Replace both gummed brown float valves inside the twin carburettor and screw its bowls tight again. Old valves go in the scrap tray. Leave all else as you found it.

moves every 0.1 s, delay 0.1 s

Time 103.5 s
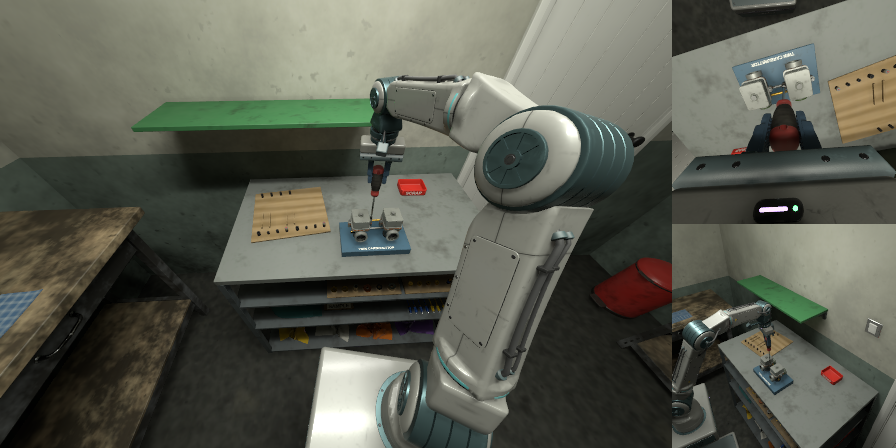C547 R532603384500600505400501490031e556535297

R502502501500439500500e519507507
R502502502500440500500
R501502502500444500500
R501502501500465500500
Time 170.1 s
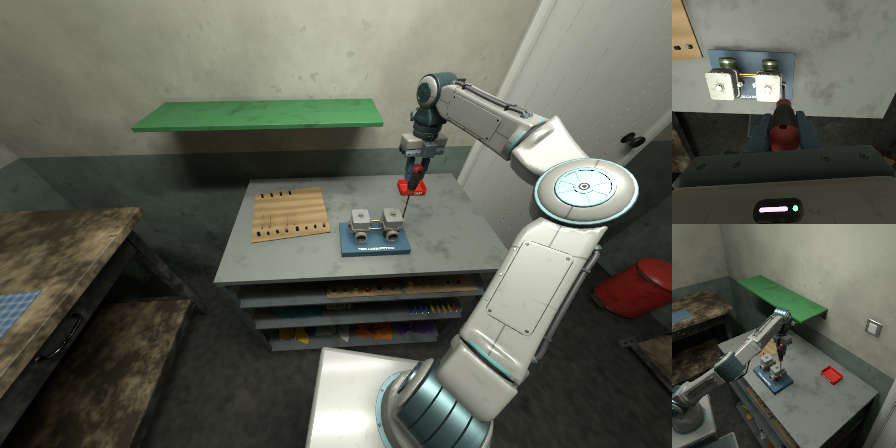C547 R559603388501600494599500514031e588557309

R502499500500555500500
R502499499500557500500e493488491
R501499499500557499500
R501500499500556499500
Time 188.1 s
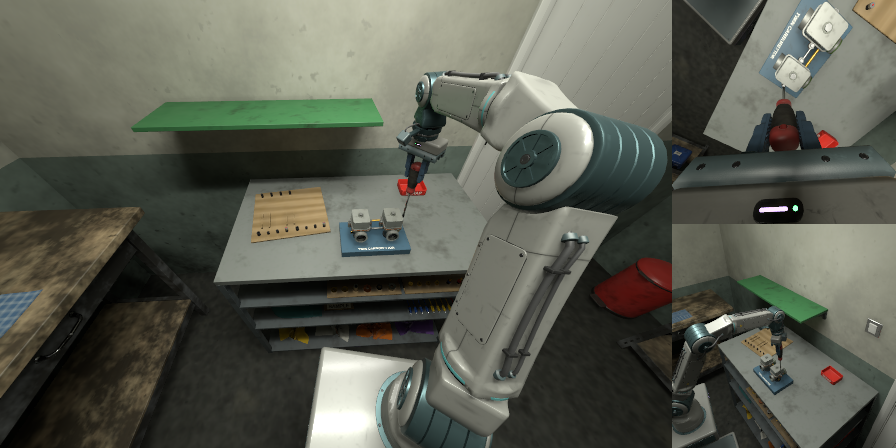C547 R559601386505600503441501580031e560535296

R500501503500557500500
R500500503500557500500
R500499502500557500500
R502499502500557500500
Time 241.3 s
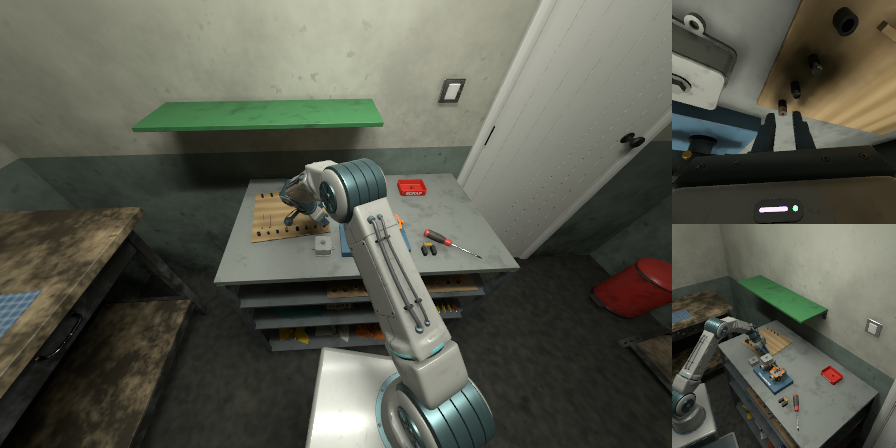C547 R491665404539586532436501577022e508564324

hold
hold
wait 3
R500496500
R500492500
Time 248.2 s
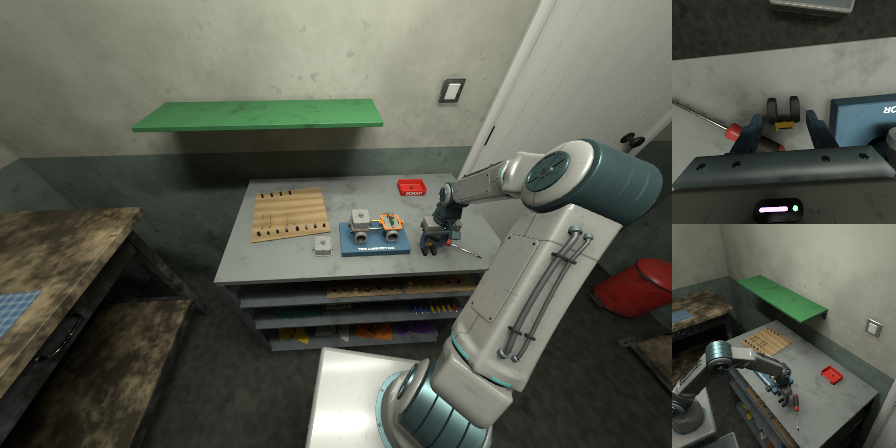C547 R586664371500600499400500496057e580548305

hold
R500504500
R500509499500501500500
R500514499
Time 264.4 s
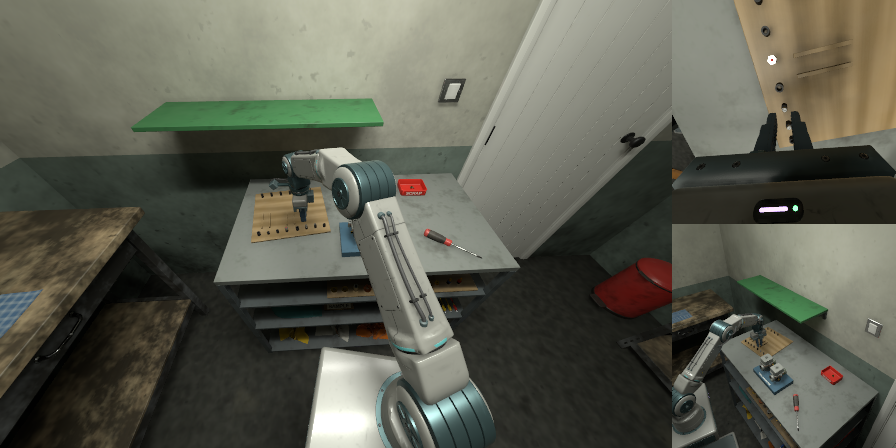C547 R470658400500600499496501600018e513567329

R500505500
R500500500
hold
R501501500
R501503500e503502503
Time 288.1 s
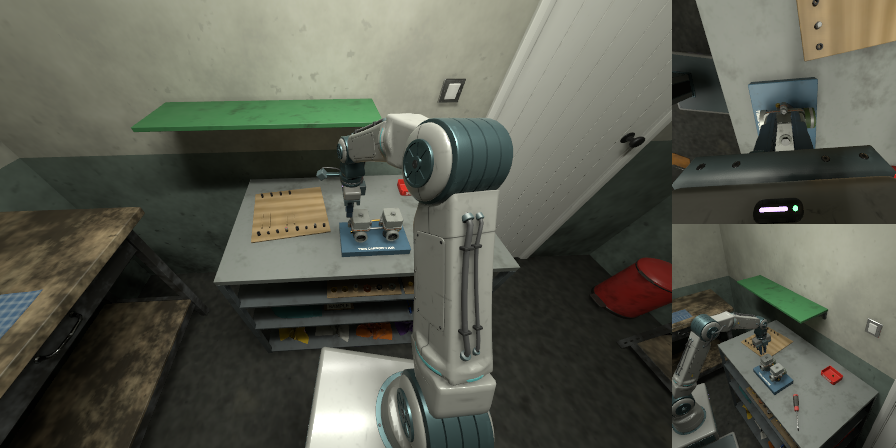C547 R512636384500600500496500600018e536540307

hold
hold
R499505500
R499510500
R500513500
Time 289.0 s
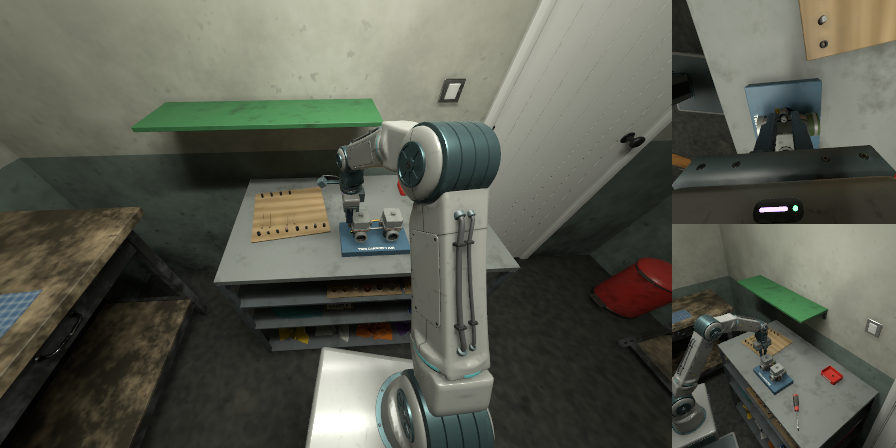C547 R512643384501600499496501600018e535542310

R500502500
R500500500501500500482
hold
hold
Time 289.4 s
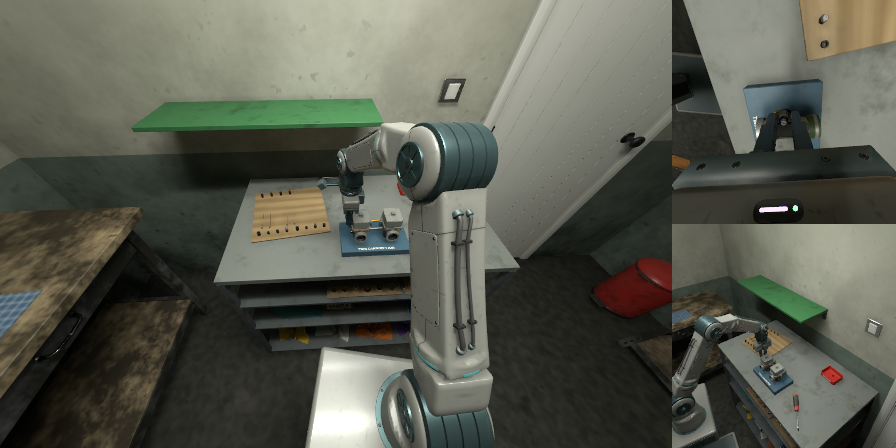C547 R512644384501600499496501600008e535542311

hold
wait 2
R501496500
R501492500
R500487500
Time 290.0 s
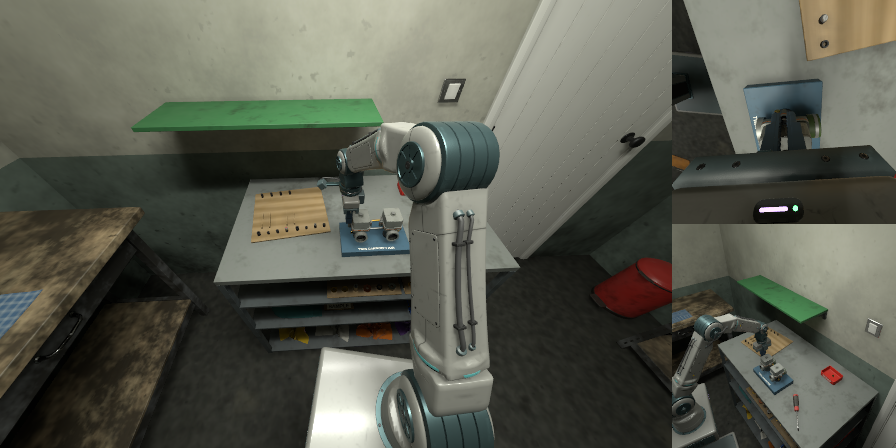C547 R512644384501600500496500600007e535542310

R499485500
R493485502
R485488505
R472501511
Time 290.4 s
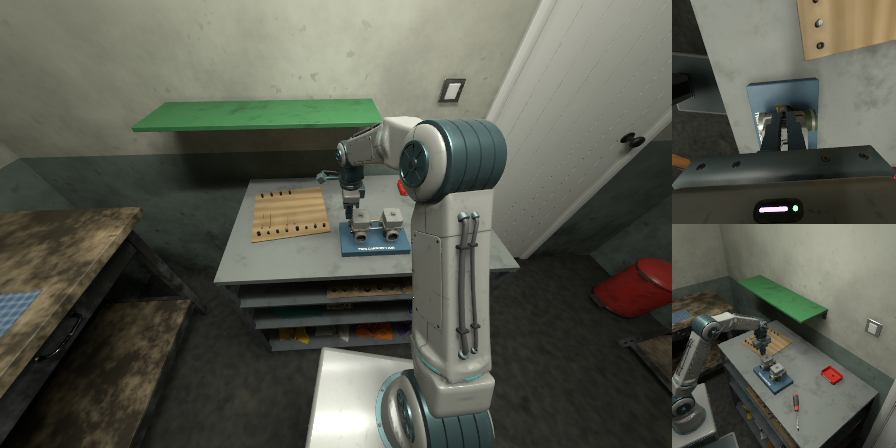C547 R511638385500600500496500600007e535541309

R460516515
R454524517
R453524517
R454523516e477530525
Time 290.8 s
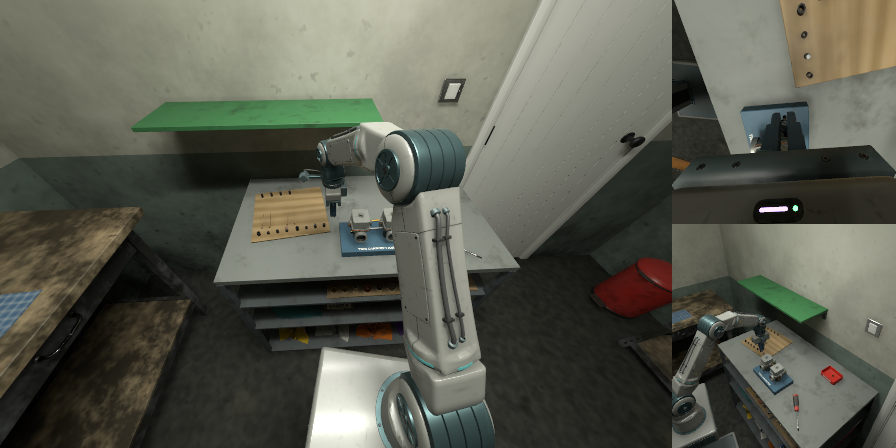C547 R494643391501600500496500600007e524551319

R454523517e476532524
R457526516
R463528513500500500500
R477527508
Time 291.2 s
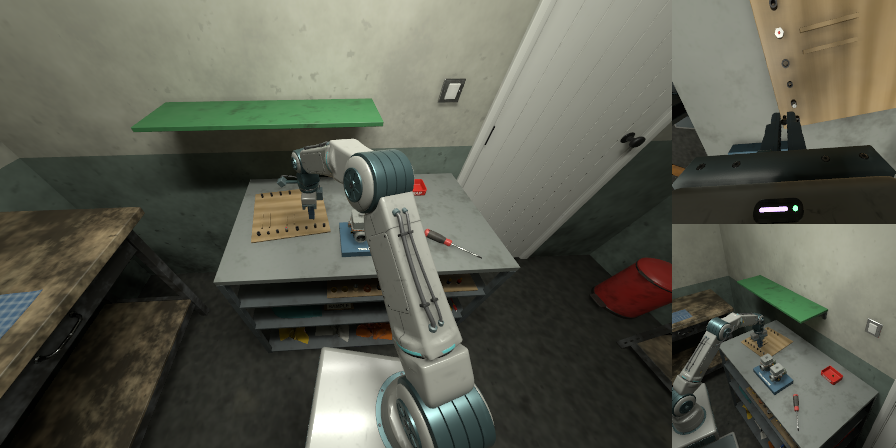C547 R477652398501600500496500600007e516561326

R490523504
R498513501
hold
hold
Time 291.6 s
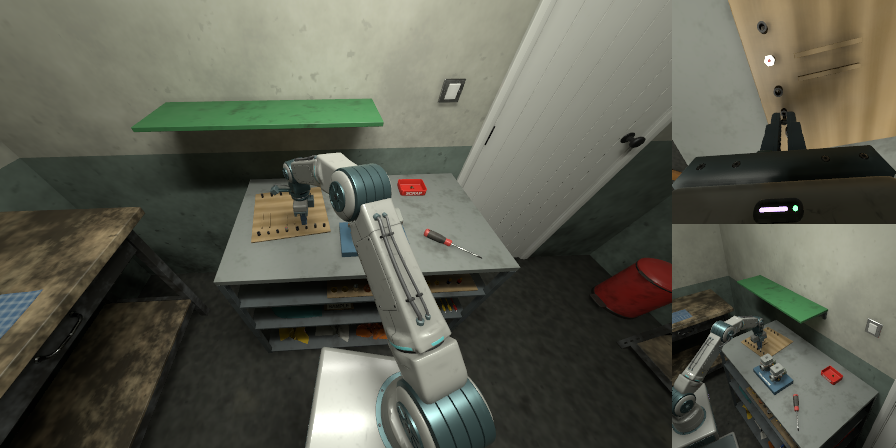C547 R470662400501600500496500600007e511569330

hold
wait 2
R500502500
R500504500499500501500
R500506499
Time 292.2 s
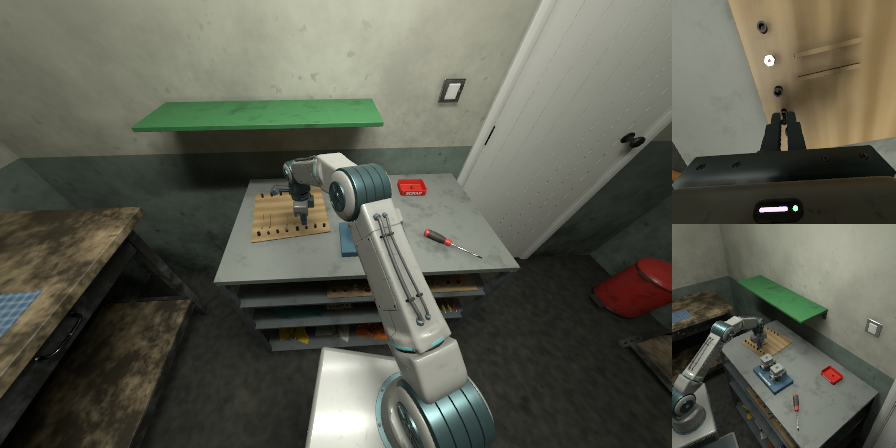C547 R470662400501600500496500600007e511569330

R501507500
R500507500
R500506500
R500504500
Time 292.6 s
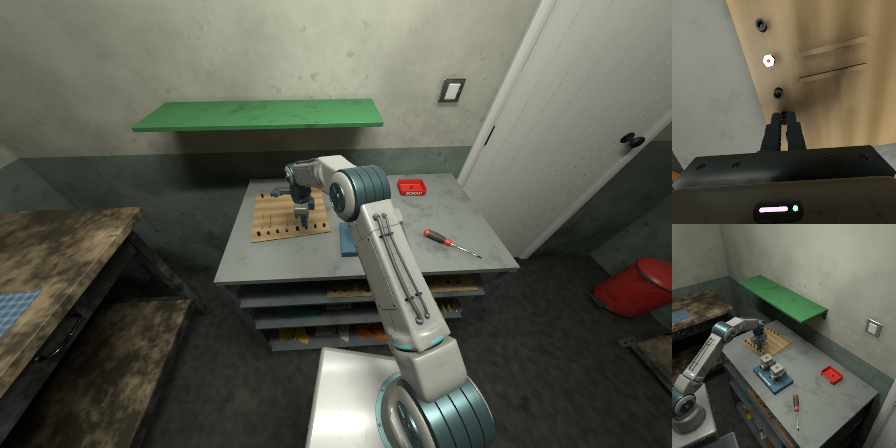C547 R470665400500600499496501600007e512571331

hold
hold
hold
hold
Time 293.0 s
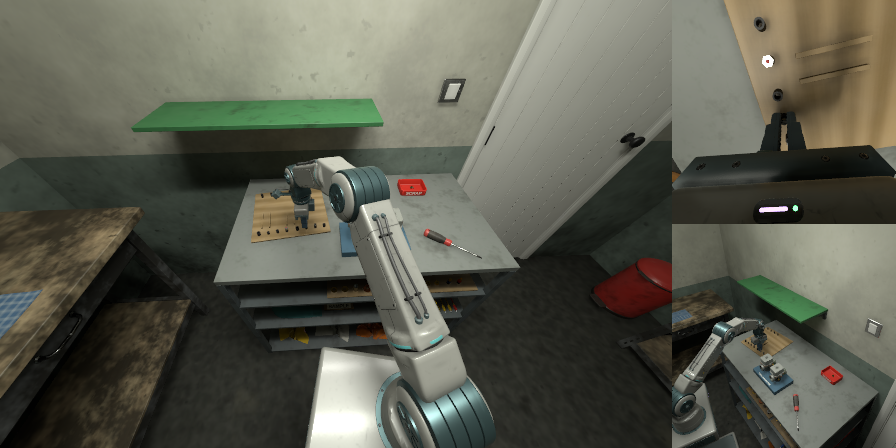C547 R470666400500600499496501600007e511571331

hold
hold
hold
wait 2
R500500500500500500511
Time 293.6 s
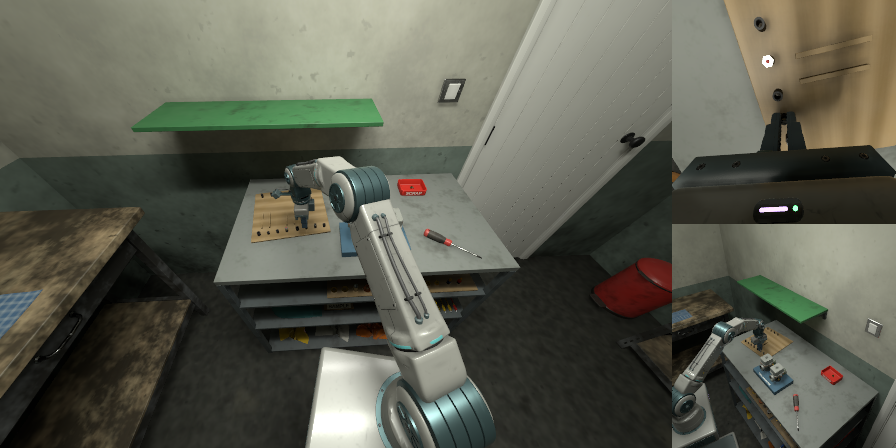C547 R470666400500600499496501600007e511571331

hold
hold
hold
R501499499
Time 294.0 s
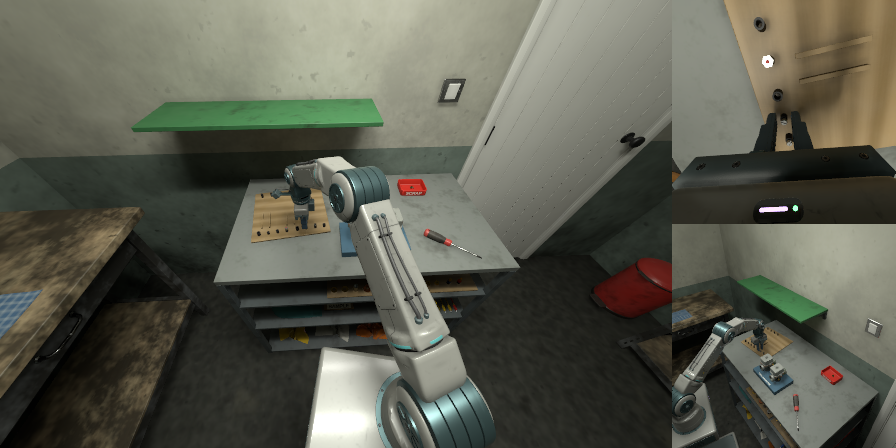C547 R470666400500600499496501600018e511571331

R501494499
R501488500
R505479499
R512472497500500500540
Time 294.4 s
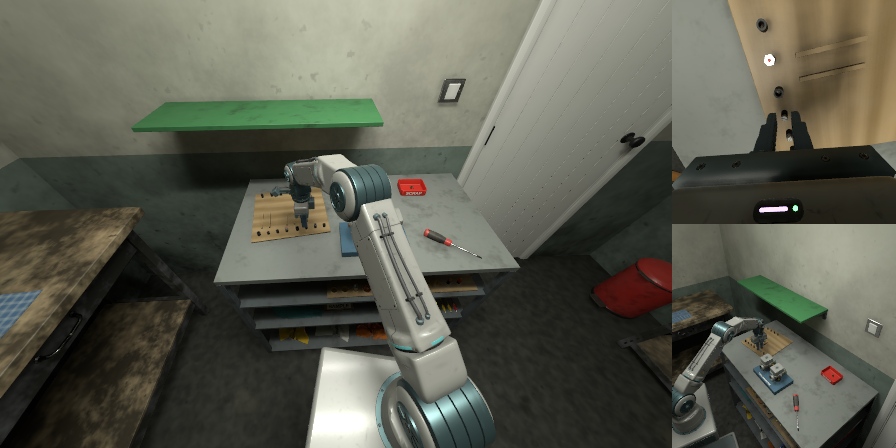C547 R471663400500600499496501600018e512570331

R529468492500500500540
R545468487500500500540
R554467485500500500521
R555467484
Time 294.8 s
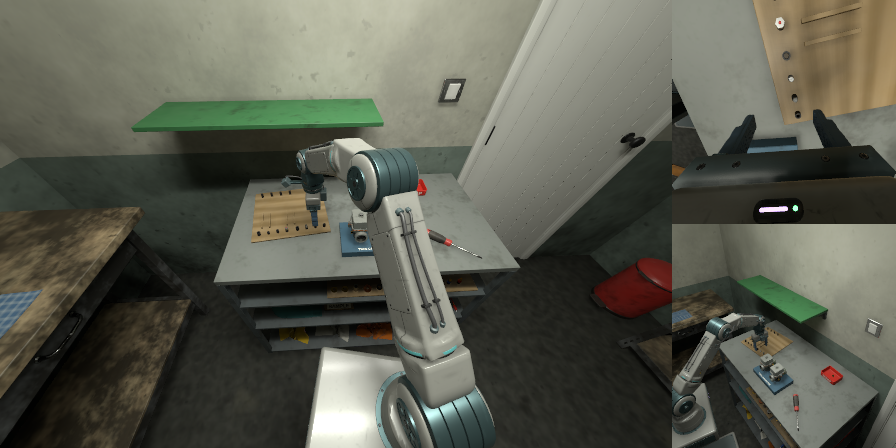C547 R488648395500600499496501600079e523554322

R555468484e533469475
R555469484
R555470485
R553473486500500500500
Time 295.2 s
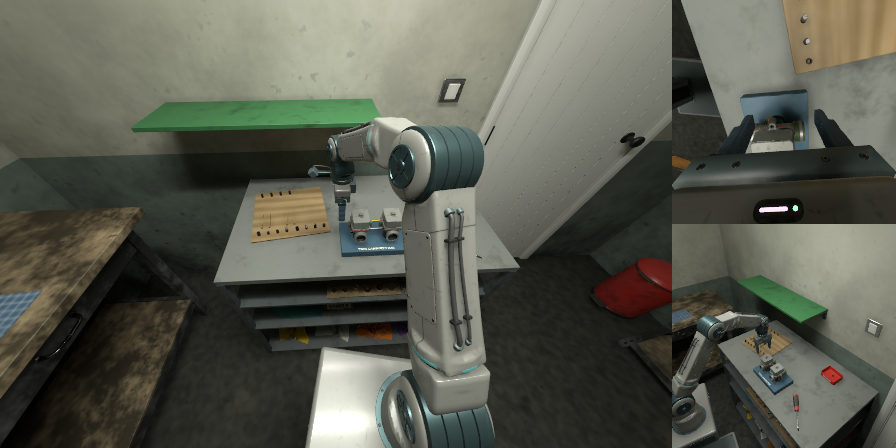C547 R511634388500600499496501600079e535542310

R539491489
R522511493
R508516498
hold
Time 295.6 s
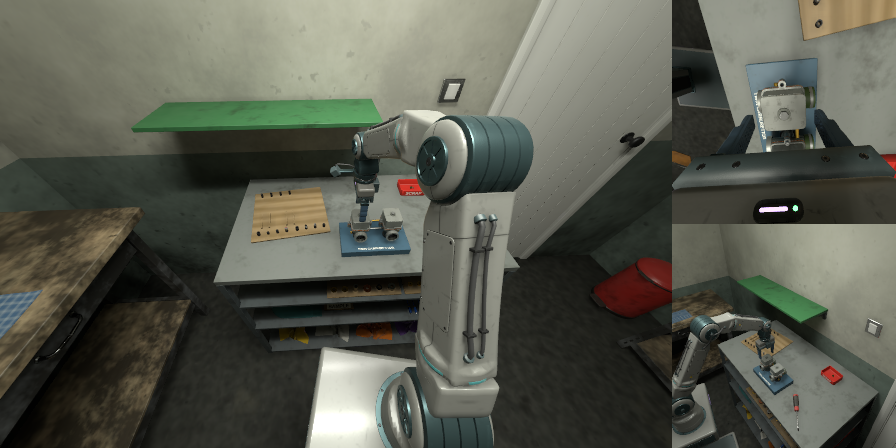C547 R523635384500600499496501600079e540539306

hold
hold
hold
hold
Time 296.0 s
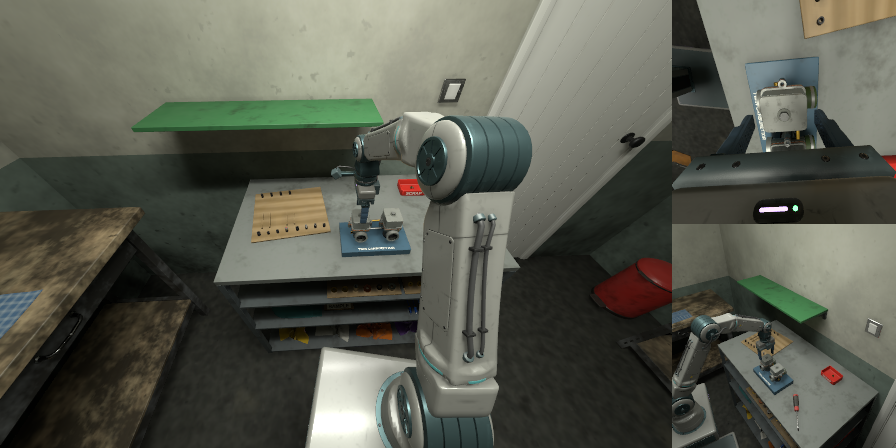C547 R523635385500600499496501600079e540539307

R500506500
R500512501
R500515501500501499500
R500515500
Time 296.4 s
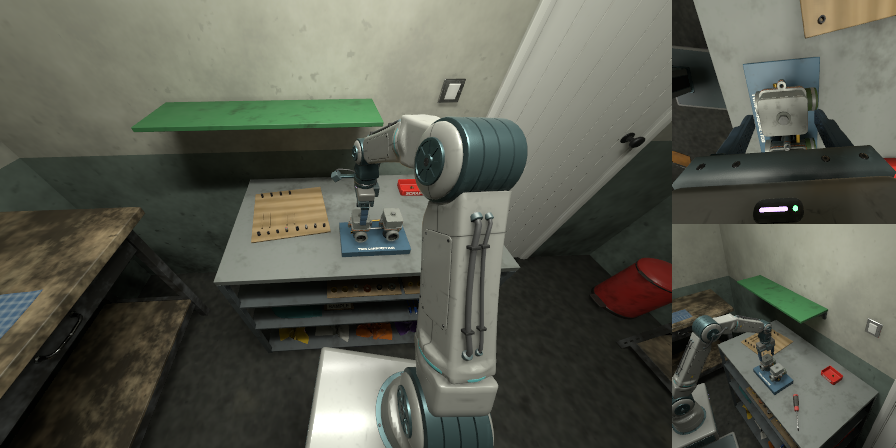C547 R523639385500600499496501600079e539540308

R500514499
R500512500
R500507500
hold
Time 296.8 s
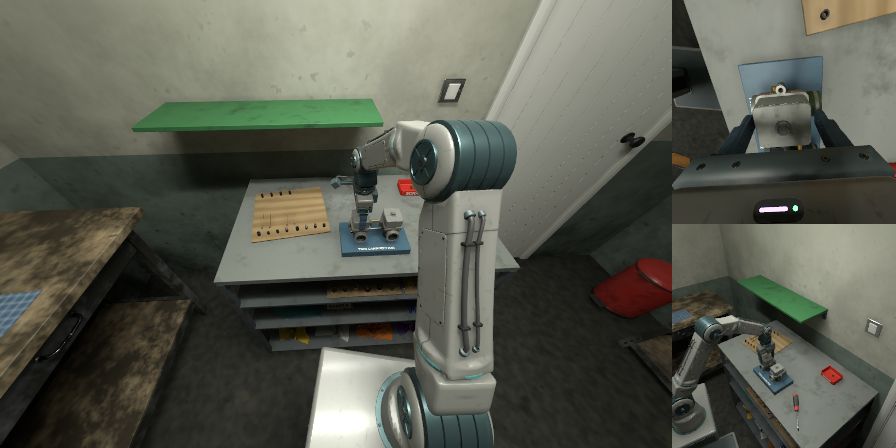C547 R522644385501600499497501600079e539542310

hold
R500500500500500500460
R500500500500500500460
R500500500500500500460
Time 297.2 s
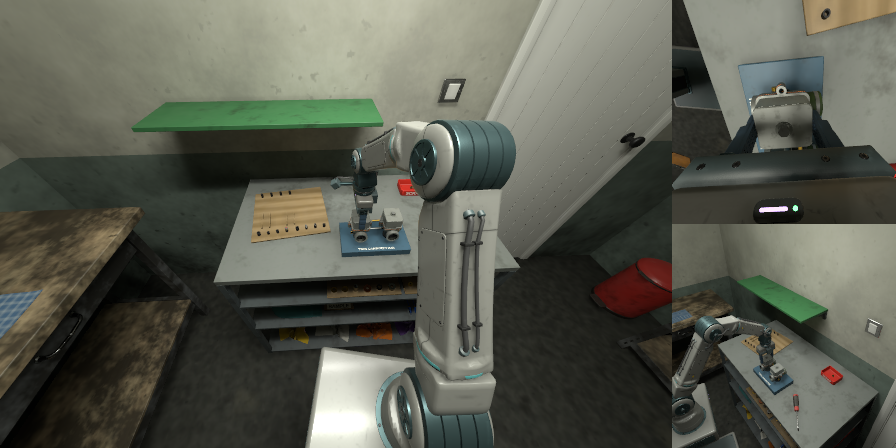C547 R522644385501600499497501600065e539542310

R500500500500500500490
R500500500500500501490
R500500500500500501490
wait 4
R500496500
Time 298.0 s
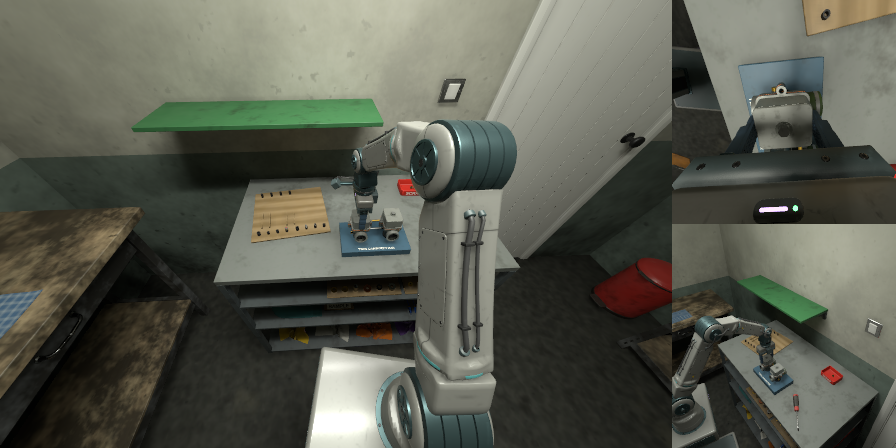C547 R522644385500600499497501600065e539542310

R500491500
R500482500
R500476500
R500477501
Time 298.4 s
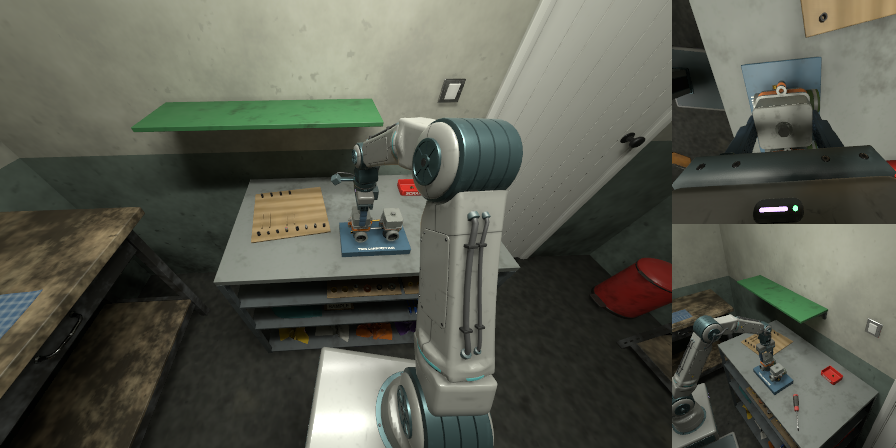C547 R522639385500600499497501600065e539541309

R499482500
R492487497
R482490495
R467500491
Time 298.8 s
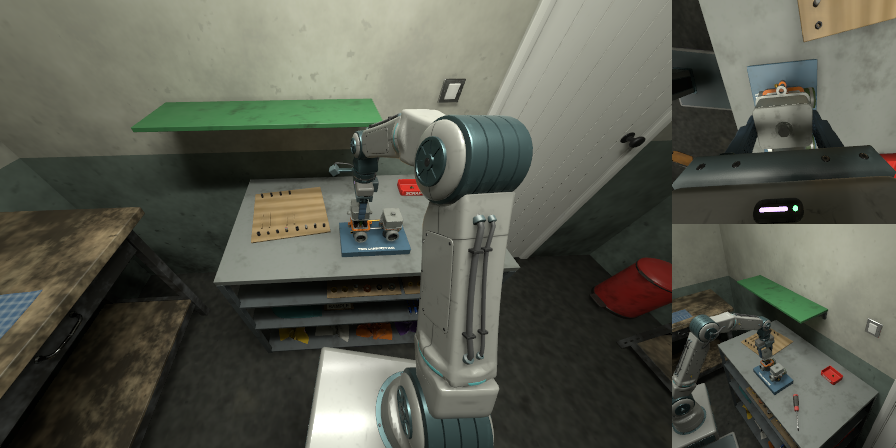C547 R519631384500600499497501600065e538538305

R454511487500500499500
R447517485
R448519485e482506506
R457529487
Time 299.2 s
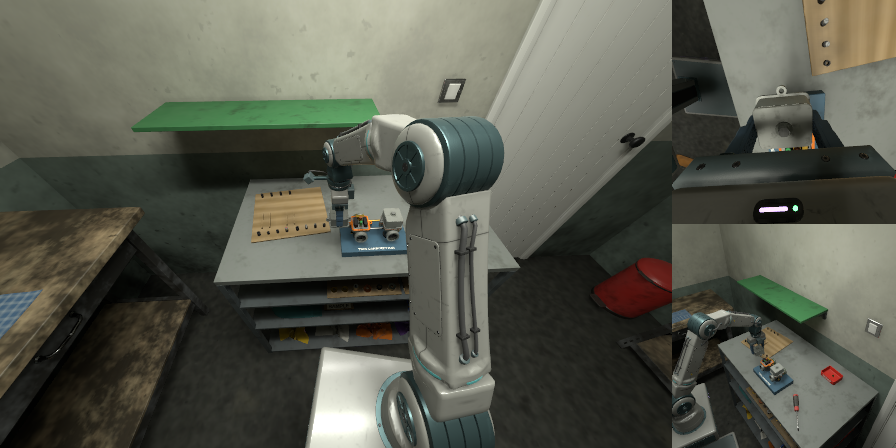C547 R501636379501600499497501600065e532539306

R468541491
R482550495
R494553498
R500545500
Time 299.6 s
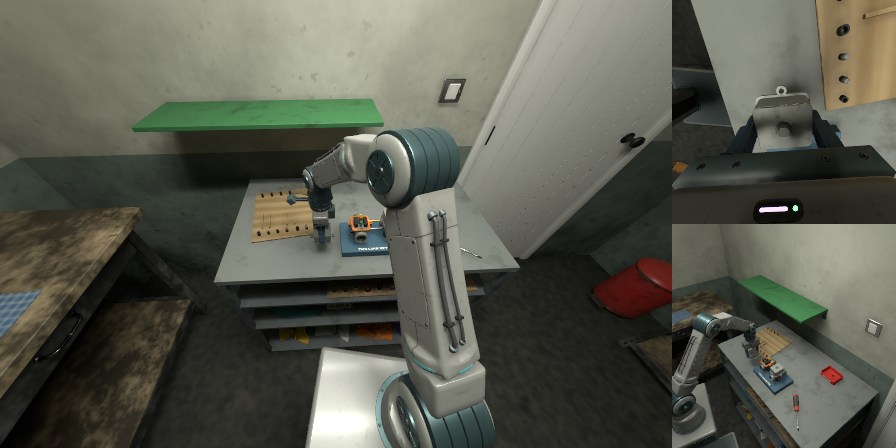C547 R489658376501600499497501600065e524547314

R501532500
R500516500
R500505500
hold
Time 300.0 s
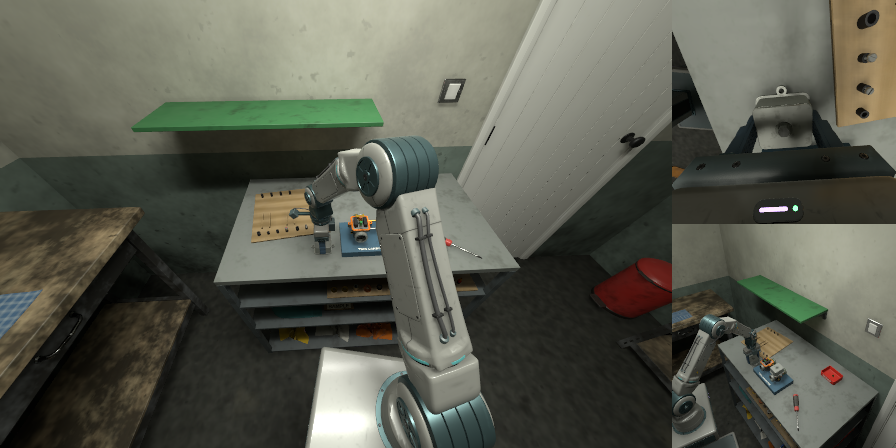C547 R489667376501600499497501600065e522550318

hold
R501501500
R501504500
R500505500
R500504499
R500504499
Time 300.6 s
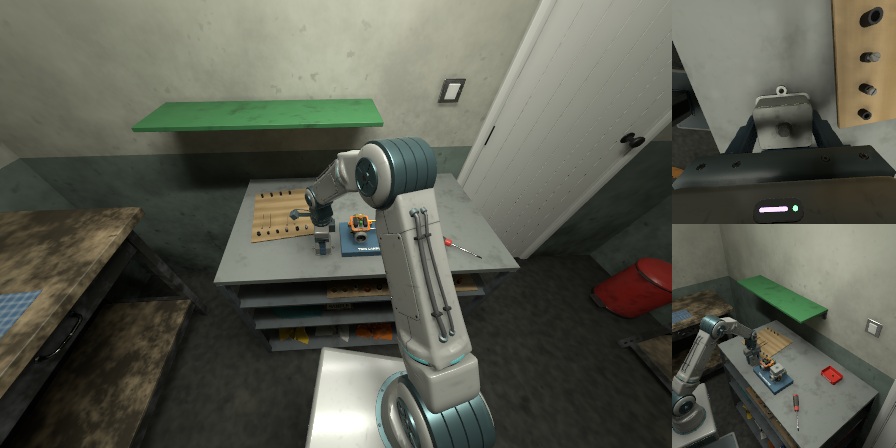C547 R489668376501600499497501600065e522551318

R501504500500500500515
hold
hold
hold
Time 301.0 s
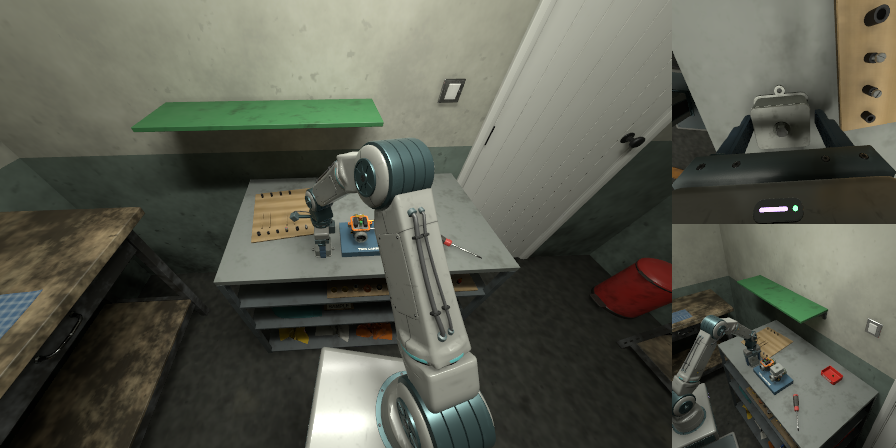C547 R489670376501600499496501600080e522552319

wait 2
R500490500
R500480500
R500469500
R501463500
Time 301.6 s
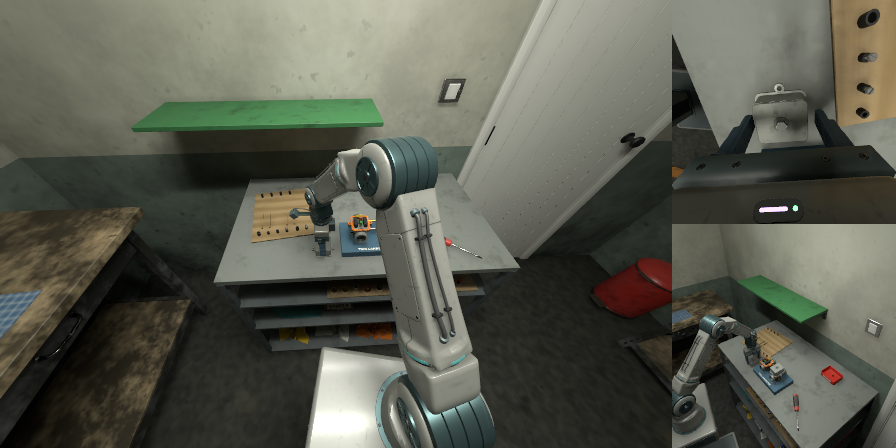C547 R489665376501600499497501600080e522550317

R506458501500496500500e513484484
R512458503500491500478e517485485
R518467505500479500500e519489490
R520478505500467500500
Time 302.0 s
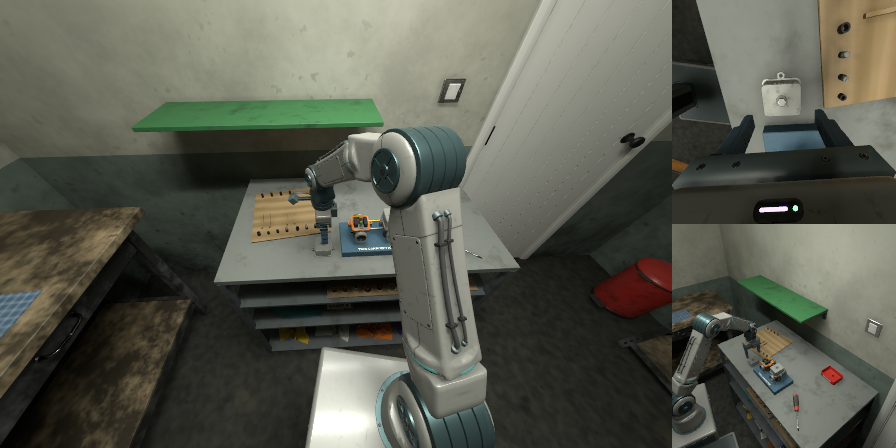C547 R492649376501600500490500600075e527543311

R524485506500462500500
R527487507500461500500
R529488507499460500500
R529489508499460500500
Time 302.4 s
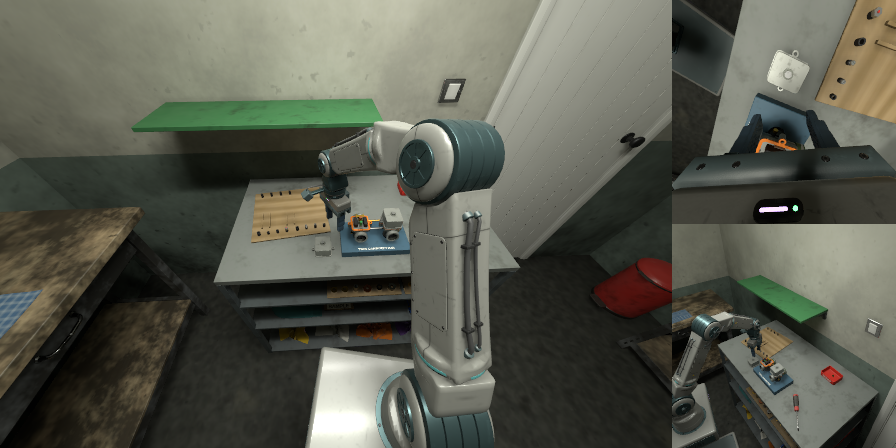C547 R502641379501600500442500581058e536541309

R529489508500461500500
R529489507500461500500
R527490507500460500500
R525494507500462500500e522503501
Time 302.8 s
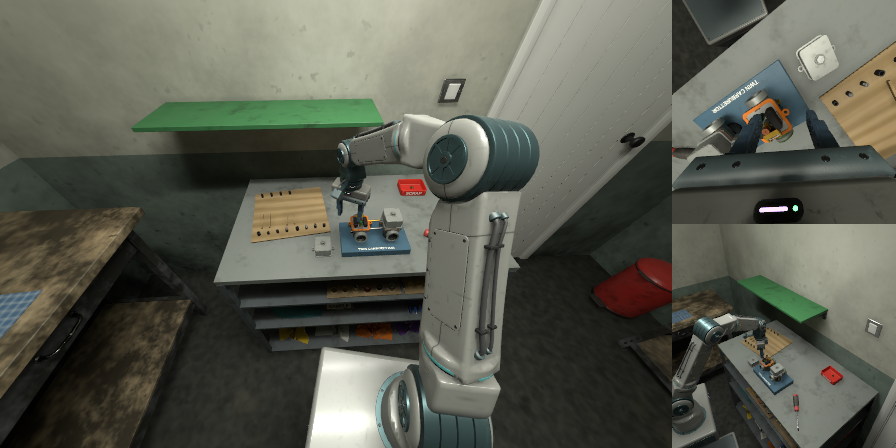C547 R515635382500600500404500529058e546540308

R519504505500474500500
R512513502500487500500
R504511501500495500500
hold
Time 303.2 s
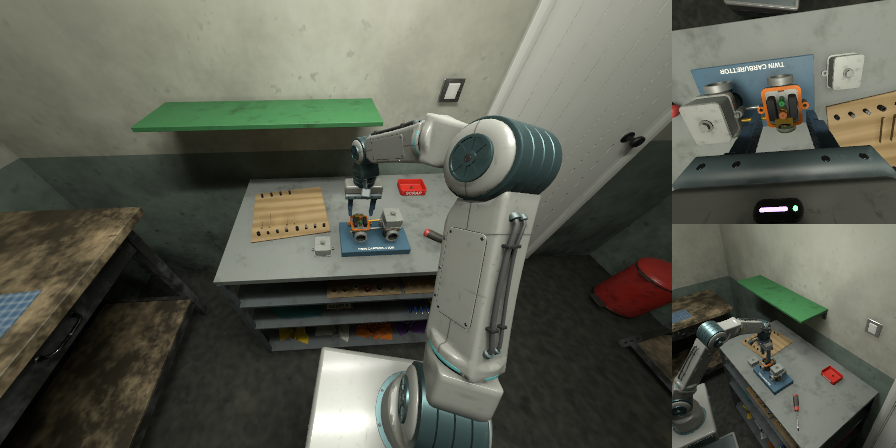C547 R522637384500600500400500497058e551541309

hold
hold
R500505500
R500510499
